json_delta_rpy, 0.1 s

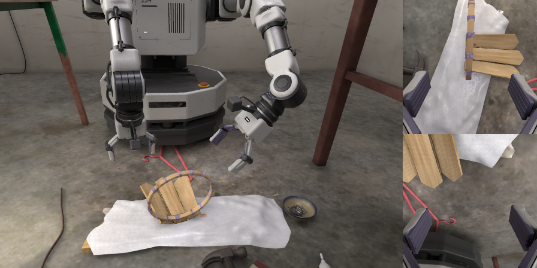R 576 -110 172, -25 -5 -97, 23 -97 -1, 96. L 701 114 228, -1 -65 -76, -95 -22 20, 96. Camera 1264 -29 567, -89 15 -44, 15 99 3

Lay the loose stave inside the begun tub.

{"right": {"position": {"x": -1.0, "y": -1.8, "z": 0.4}}, "left": {"position": {"x": -0.5, "y": 1.7, "z": 2.4}}}
